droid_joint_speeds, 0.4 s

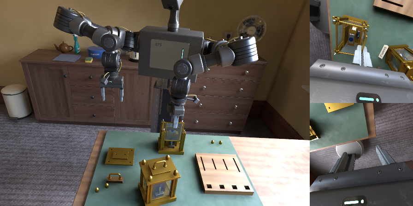R joints 117 37 -113 135 -70 11 -6, 400 -239 238, 0 0 -100, 20 -98 0, 80. L joints 108 13 -113 111 -66 10 108, 470 101 190, 0 0 -100, 98 20 0, 3. Torso joints 751. Base. Camera 1280 122 765, -86 -13 -50, -19 98 7

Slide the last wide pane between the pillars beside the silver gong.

[0.00, 0.00, 0.00, 0.00, 0.00, 0.00, 0.00, 0.27, -0.21, -0.05, -0.14, -0.09, 0.11, -0.22, -0.06, 1.00, 0.000, 0.000, 0.000, 0.000]
